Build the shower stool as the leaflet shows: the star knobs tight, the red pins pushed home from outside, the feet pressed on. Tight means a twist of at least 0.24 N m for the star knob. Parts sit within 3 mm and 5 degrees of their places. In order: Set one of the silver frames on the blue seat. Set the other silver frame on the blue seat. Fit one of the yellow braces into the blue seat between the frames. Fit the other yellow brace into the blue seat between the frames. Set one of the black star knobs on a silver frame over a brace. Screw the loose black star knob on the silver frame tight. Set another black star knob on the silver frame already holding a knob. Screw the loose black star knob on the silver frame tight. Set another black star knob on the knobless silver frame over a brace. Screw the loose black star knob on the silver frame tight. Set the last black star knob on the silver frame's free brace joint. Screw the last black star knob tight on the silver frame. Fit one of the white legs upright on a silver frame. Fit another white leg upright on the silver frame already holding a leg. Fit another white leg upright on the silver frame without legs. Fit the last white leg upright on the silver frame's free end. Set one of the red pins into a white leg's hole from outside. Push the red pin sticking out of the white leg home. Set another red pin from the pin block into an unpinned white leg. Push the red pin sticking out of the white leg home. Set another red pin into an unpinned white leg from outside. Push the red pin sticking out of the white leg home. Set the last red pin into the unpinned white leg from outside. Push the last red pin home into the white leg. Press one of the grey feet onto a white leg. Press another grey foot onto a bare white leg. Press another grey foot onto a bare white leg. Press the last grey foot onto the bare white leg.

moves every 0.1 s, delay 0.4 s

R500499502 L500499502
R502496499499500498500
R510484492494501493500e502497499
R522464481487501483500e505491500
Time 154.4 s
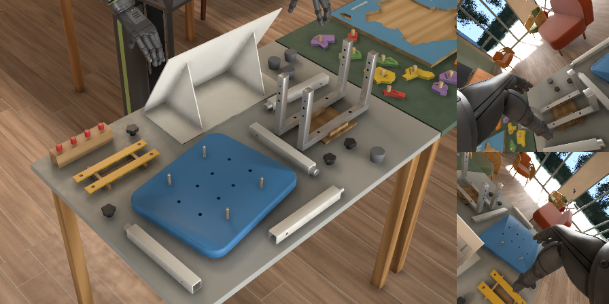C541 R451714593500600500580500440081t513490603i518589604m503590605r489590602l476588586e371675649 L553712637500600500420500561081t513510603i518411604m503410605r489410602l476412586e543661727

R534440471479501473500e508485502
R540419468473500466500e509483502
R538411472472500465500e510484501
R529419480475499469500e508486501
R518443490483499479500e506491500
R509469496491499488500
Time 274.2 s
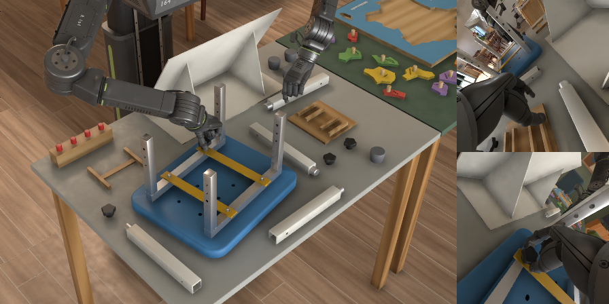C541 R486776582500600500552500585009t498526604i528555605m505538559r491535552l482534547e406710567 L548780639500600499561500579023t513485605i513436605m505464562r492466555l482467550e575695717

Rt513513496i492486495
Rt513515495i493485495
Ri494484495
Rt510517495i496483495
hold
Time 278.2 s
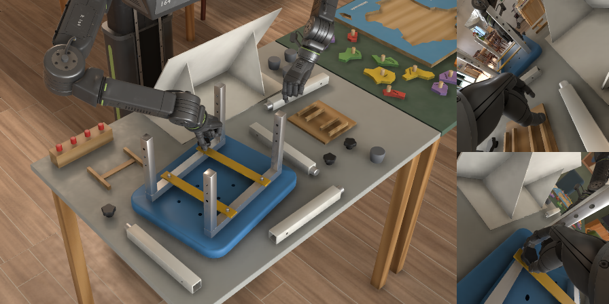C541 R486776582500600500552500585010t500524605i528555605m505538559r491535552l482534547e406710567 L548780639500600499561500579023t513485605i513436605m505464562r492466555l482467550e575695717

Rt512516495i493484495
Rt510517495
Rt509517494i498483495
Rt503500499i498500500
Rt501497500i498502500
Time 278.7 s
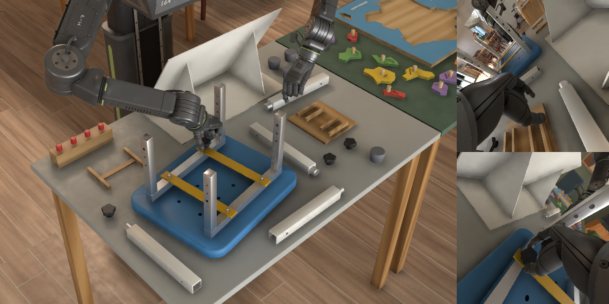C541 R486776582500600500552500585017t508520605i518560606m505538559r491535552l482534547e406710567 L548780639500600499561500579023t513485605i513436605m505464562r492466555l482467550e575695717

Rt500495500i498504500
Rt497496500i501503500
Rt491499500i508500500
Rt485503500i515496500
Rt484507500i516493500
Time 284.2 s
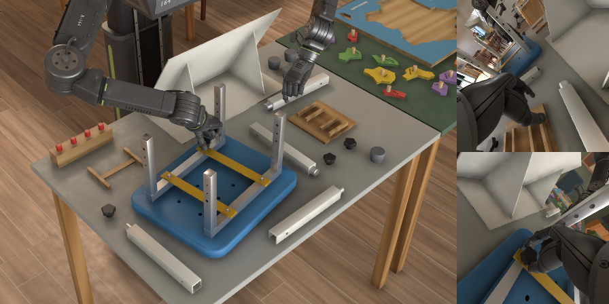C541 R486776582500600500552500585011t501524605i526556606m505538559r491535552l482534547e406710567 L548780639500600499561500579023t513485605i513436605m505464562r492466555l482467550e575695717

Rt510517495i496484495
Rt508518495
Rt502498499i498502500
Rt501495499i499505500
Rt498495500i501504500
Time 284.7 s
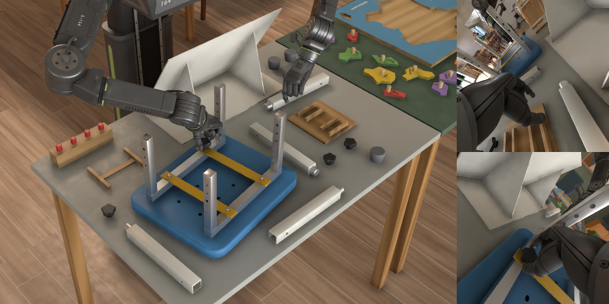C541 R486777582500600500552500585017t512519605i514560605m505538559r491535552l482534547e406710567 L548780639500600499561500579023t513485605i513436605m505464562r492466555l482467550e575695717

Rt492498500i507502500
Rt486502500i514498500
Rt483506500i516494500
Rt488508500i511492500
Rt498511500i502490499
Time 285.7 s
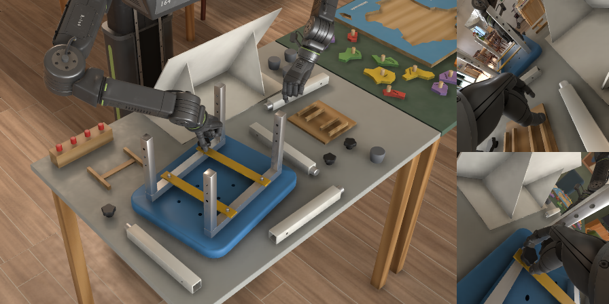C541 R486776582500600500552500585011t497524605i529556605m505538559r491535552l482534547e406710567 L548780639500600499561500579023t513485605i513436605m505464562r492466555l482467550e575695717

Rt514512497i492486495
Rt514513496i492486495
Rt514514496i492485495
Rt513516495i492484495
Rt512517495
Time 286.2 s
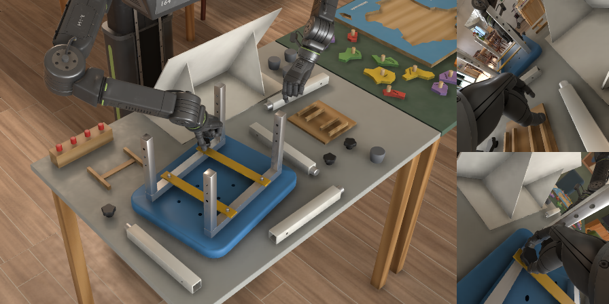C541 R486776582500600500552500585013t501522605i525557605m505538559r491535552l482534547e406710567 L548780639500600499561500579023t513485605i512436605m505464562r492466555l482467550e575695717

Rt510518495i497483495
Rt503499500i498500500
Rt501496500i499503500
Rt500495500i500504500
Rt495497499i504502499
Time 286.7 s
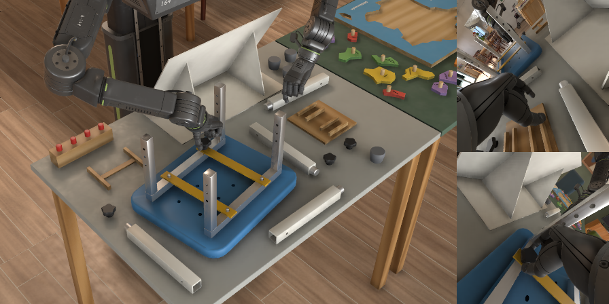C541 R486777582500600500552500585018t513519605i513561605m505538559r491535552l482534547e406710567 L548780639500600499561500579023t513485605i513436605m505464562r492466555l482467550e575695718

Rt488500500i511499500
Rt483505500i516495500
Rt485507500i515493500
Rt493510499i506492499
Rt504514499i497488498
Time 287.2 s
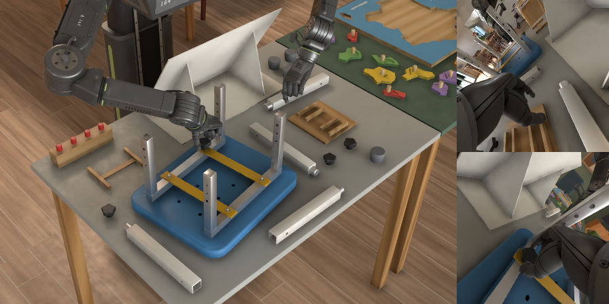C541 R486776582500600500552500585024t512514604i514564605m505538559r491535552l482534547e406710567 L548780639500600499561500579023t513485605i512436605m505464562r492466555l482467550e575695717

Rt511517498i492484496
Rt514511499i492487496
hold
Ri492488496
Rt513511498i492487496
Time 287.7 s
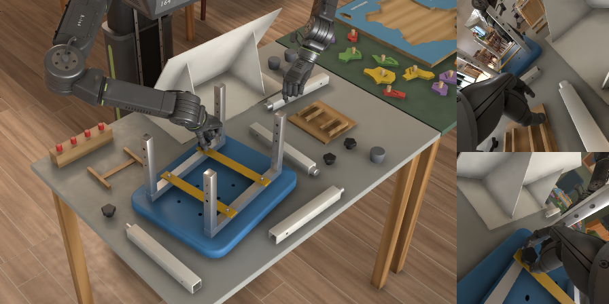C541 R486776582500600500552500585009t498525604i528555605m505538559r491535552l482534547e406710567 L548780639500600499561500579023t513485605i513436605m505464562r492466555l482467550e575695717

Rt514512496i492487495
R499500500t514513496i492487495
Rt513515495i492486495
Rt512516495
Rt510517495i496484496
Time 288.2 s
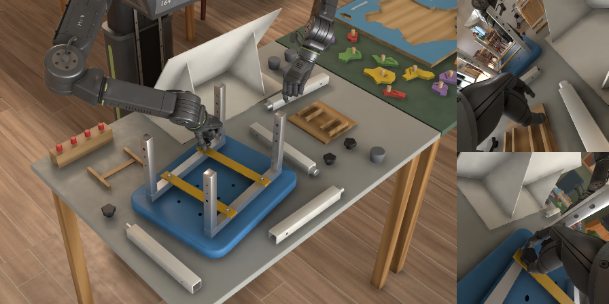C541 R486776582500600500552500585013t502522605i524557605m505538559r491535552l482534547e406710567 L548780639500600499561500579023t513485605i513436605m505464562r492466555l482467550e575695717

Rt504499500i496500500
Rt503497500i498502500
Rt501495500i499504500
Rt498496500i502503500
Rt491498500i508501500
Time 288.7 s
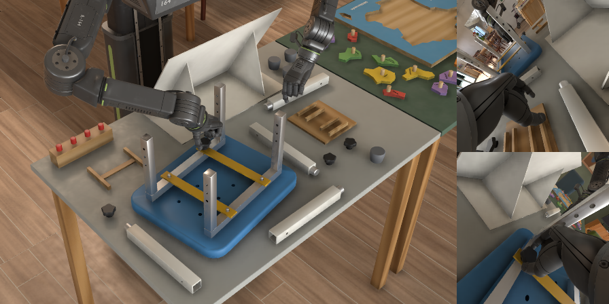C541 R486777582500600500552500585017t513520605i514561605m505538559r491535552l482534547e406710567 L548780639500600499561500579023t513485605i513436605m505464562r492466555l482467550e575695717

Rt484503500i514497500
Rt483507500i515493500
Rt490509499i510492499
Rt501512499i501489498
Rt509515499i494485497
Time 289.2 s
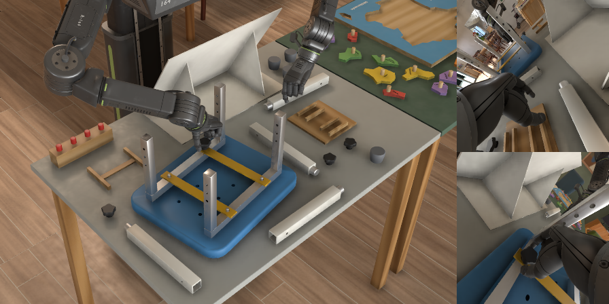C541 R486777582500600500552500585024t509514605i517565605m505538559r491535552l482534547e406710567 L548780639500600499561500579023t513485605i513436605m505464562r492466555l482467550e575695717

Rt511516498i491484496
Rt513511499i492487496
Ri492487496
Rt514511498i492487496
Rt514512497i491487495
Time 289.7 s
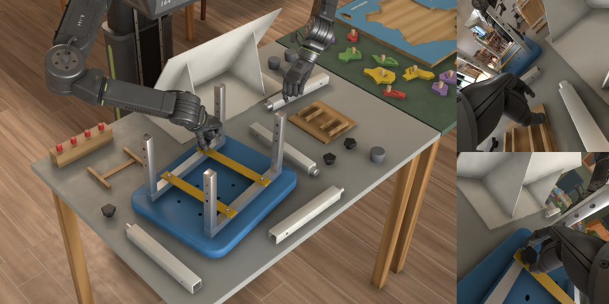C541 R486777582500600500552500585009t498525604i529555605m505538559r491535552l482534547e406710567 L548780639500600499561500579023t513485605i512436605m505464562r492466555l482467550e575695717

Rt514513496i491486495
Rt514514496i492485495
Rt513516495i494484495
Rt511517495i495483495
hold
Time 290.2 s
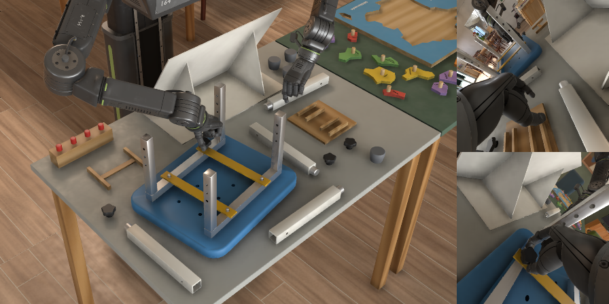C541 R486776582500600500552500585015t503521605i523559606m505538559r491535552l482534547e406710567 L548780639500600499561500579023t513485605i513436605m505464562r492466555l482467550e575695717

Rt503499500i498501500
Rt501496499i500504500
Rt499495500
Rt494497500i506501500
Rt486501500i512498500
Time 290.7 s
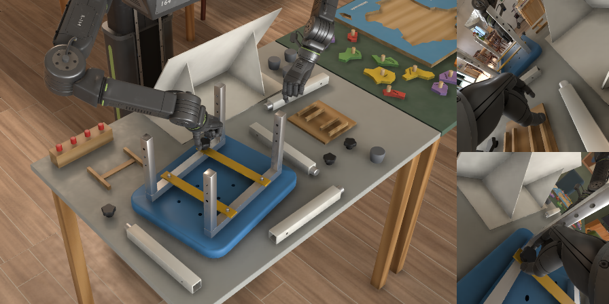C541 R486777582500600500552500585018t515519605i512561605m505538559r491535552l482534547e406710567 L548780639500600499561500579023t513485605i513436605m505464562r492466555l482467550e575695717

Rt483506500i516494500
Rt486508500i512493500
Rt496510500i504491499
Rt506514499i496487498
Rt512517498i492484496
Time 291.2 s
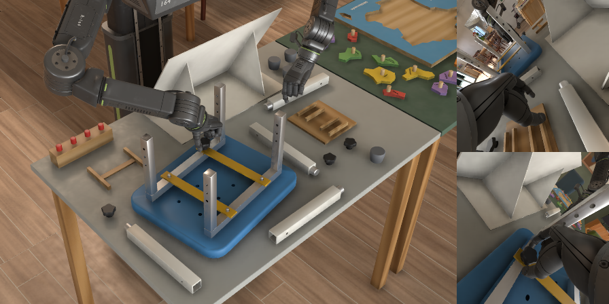C541 R486777582500600500552500585023t505515605i521563605m505538559r491535552l482534547e406710567 L548780639500600499561500579023t513485605i513436605m505464562r492466555l482467550e575695717

Rt513511499i492487496
Rt513510499
Rt513510498i492487495
Rt513511497i492487495
Rt513512496i492487495
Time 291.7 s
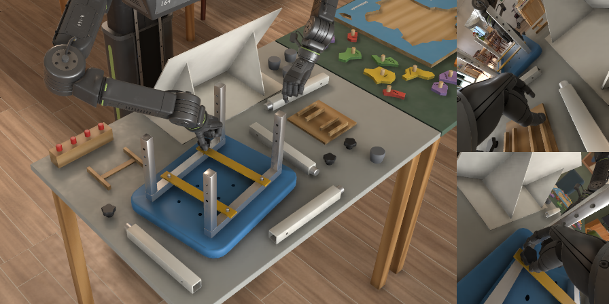C541 R486777582500600500552500585008t499526605i528555605m505538559r491535552l482534547e406710567 L548780639500600499561500579023t513485605i513436605m505464562r492466555l482467550e575695717

Rt513514496i492486495
Rt512515495i493485495
Rt511516495
Rt509517495i497483496
Rt504499500i497500500
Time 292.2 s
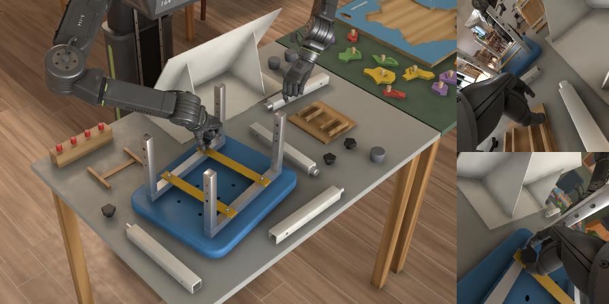C541 R486777582500600500552500585014t504521605i522558605m505538559r491535552l482534547e406710567 L548780639500600499561500579023t513485605i513436605m505464562r492466555l482467550e575695718

Rt502496500i498503500
Rt500495500i499504500
Rt496496500i503503500
Rt490499500i510500500
Rt484504500i515496500
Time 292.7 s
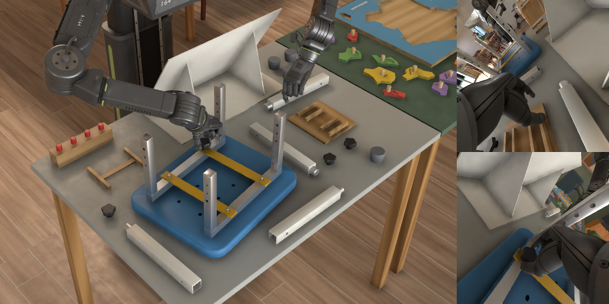C541 R486777582500600500552500585019t515518605i512562606m505538559r491535552l482534547e406710567 L548780639500600499561500579023t513485605i513436605m505464562r492466555l482467550e575695718

R499500501t484507499i515493499
Rt492509499i508492499
Rt502512499i499488498
Rt510516499i493485497
Rt511516498i491484496
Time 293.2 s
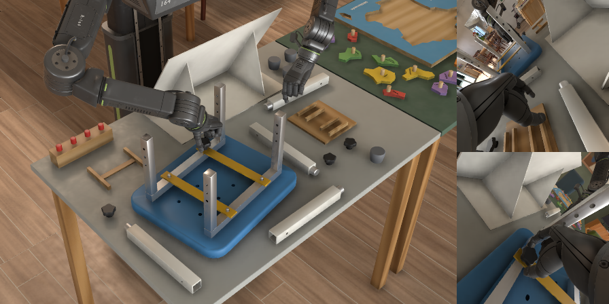C541 R486777582500600500552500585021t502516605i524562606m505538559r491535552l482534547e406710567 L548780639500600499561500579023t513485605i513436605m505464562r492466555l482467550e575695717

Rt513511499i492487496
Ri492487496
Rt514511498i492487495
Rt514512497i491487495
Rt514514496i491487495
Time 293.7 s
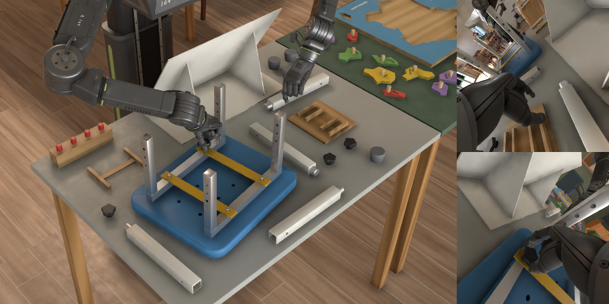C541 R486777582500600500552500585009t499525604i528555605m505538559r491535552l482534547e406710567 L548780639500600499561500579023t513485605i513436605m505464562r492466555l482467550e575695717

Rt513515495i491485495
Rt511517495
Rt510518494i496483495
Rt507518495
Rt501498500i497501500
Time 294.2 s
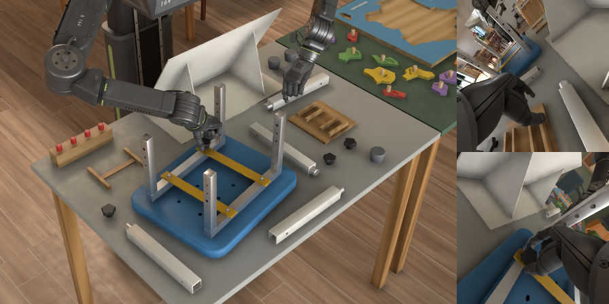C541 R486777582500600500552500585017t507520605i520560606m505538559r491535552l482534547e406710567 L548780639500600499561500579023t513485605i513436605m505464562r492466555l482467550e575695717

Rt500495500i499504500
Rt497495500i501504500
Rt492498500i507501500
Rt485502500i513498500
Rt483506500i516494500
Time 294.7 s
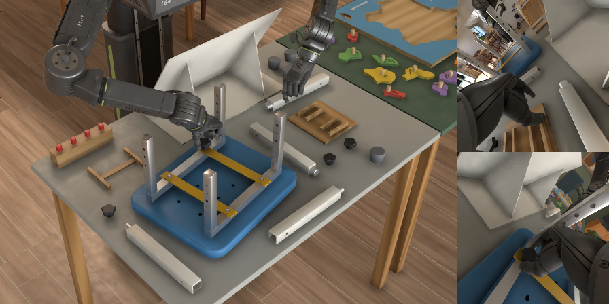C541 R486777582500600500552500585020t516518605i512562605m505538559r491535552l482534547e406710567 L548780639500600499561500579023t513485605i513436605m505464562r492466555l482467550e575695717

Rt488508499i511492499
Rt498511499i503490499
Rt507515499i494486497
Rt511516498i491484496
Rt513511499i492487496
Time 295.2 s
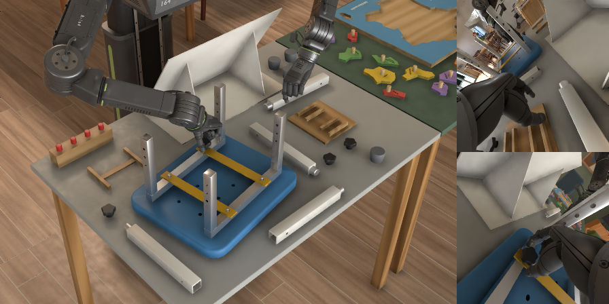C541 R486777582500600500552500585020t499517605i527561606m505538559r491535552l482534547e406710567 L548780639500600499561500579023t513485605i513436605m505464562r492466555l482467550e575695717

Rt513510499i493488496
Rt514510498i493488496
Rt513512497i492487495
Rt514513496i492487495
Rt513514496i492486495
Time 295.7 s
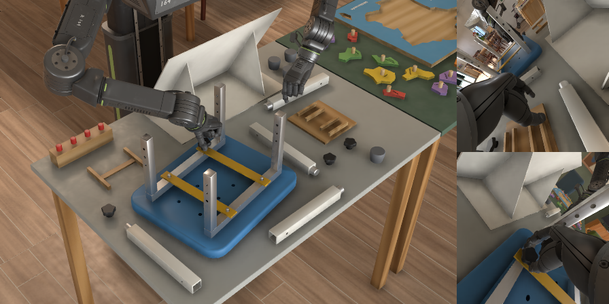C541 R486777582500600500552500585010t500524605i527555605m505538559r491535552l482534547e406710567 L548780639500600499561500579023t513485605i513436605m505464562r492466555l482467550e575695717

Rt512515495i493485495
Rt511516495i495484495
Rt509517495
Rt503499500i497501500
Rt501496500i498504500
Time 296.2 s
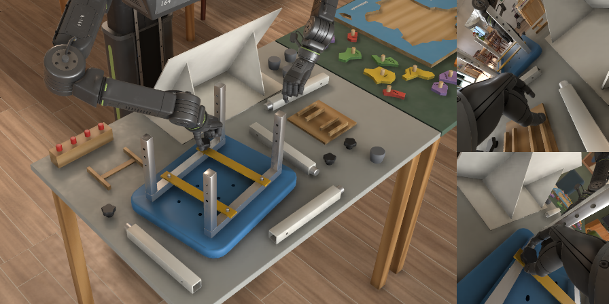C541 R486777582500600500552500585016t508520605i519560605m505538559r491535552l482534547e406710567 L548780639500600499561500579023t513485605i513436605m505464562r492466555l482467550e575695717

Rt500495500
Rt496496500i504502500
Rt488500500i511499500
Rt483505500i516495500
Rt485507500i515493500
